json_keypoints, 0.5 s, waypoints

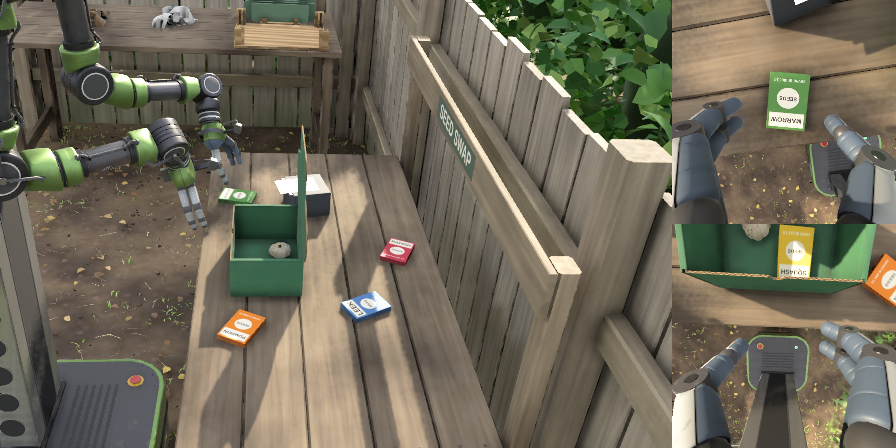R 372 -15 163, 26 -2 -97, 13 -99 5, 79, tips 0 -49 145, 12 48 147, -12 47 147. L 438 345 94, 38 -3 -93, -23 -97 -6, 92, tips 0 55 146, 12 -54 147, -12 -54 147. Base. Camera 516 -1494 1048, 11 85 -52, 99 -9 6
{"right": {"points": [341.5, -12.8, 279.4, 366.0, 34.4, 160.9, 378.8, -63.8, 165.9], "thumb": [0.0, -48.6, 145.2], "index": [11.5, 48.0, 146.8], "middle": [-11.5, 47.2, 146.7]}, "left": {"points": [393.3, 348.8, 205.6, 425.4, 290.9, 90.9, 451.4, 399.5, 97.9], "thumb": [0.0, 55.0, 145.6], "index": [11.5, -53.9, 146.7], "middle": [-11.5, -54.0, 146.8]}, "base": [0.0, 0.0, 0.000]}

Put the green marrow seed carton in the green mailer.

{"right": {"points": [364.9, -59.9, 276.3, 397.9, -10.6, 158.1, 398.4, -121.4, 164.1], "thumb": [0.0, -55.1, 145.3], "index": [11.5, 53.3, 146.8], "middle": [-11.5, 53.6, 146.7]}, "left": {"points": [413.7, 341.5, 162.3, 445.9, 286.2, 47.8, 471.3, 388.5, 54.3], "thumb": [0.0, 52.0, 145.6], "index": [11.5, -50.9, 146.7], "middle": [-11.5, -51.0, 146.8]}}
